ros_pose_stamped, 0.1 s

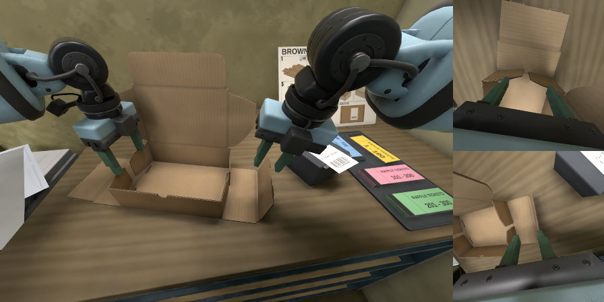R 474 -93 122, 15 21 -97, -14 -96 -23, 34. L 540 234 84, 2 0 -100, 98 -21 1, 76. Base. Head -1 40. Camera 236 -2 352, 77 -1 -64, -2 -100 0
right_pose: {position: {x: 0.4740, y: -0.0926, z: 0.1218}, orientation: {x: -0.988, y: 0.078, z: -0.067, w: 0.112}}
right_gripper: {position: 0.0345}
left_pose: {position: {x: 0.5400, y: 0.2338, z: 0.0836}, orientation: {x: 0.777, y: 0.630, z: 0.006, w: 0.004}}
left_gripper: {position: 0.0762}
base: {forward: 0.0000, left: 0.0000, turn_left: 0.000}
head: {pan: -0.017, tilt: 0.695}

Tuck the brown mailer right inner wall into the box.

right_pose: {position: {x: 0.4776, y: -0.1051, z: 0.0924}, orientation: {x: -0.987, y: 0.074, z: -0.011, w: 0.144}}
left_pose: {position: {x: 0.5403, y: 0.2345, z: 0.0785}, orientation: {x: 0.777, y: 0.629, z: 0.003, w: 0.001}}
base: {forward: -0.0001, left: 0.0000, turn_left: 0.000}
head: {pan: -0.018, tilt: 0.693}
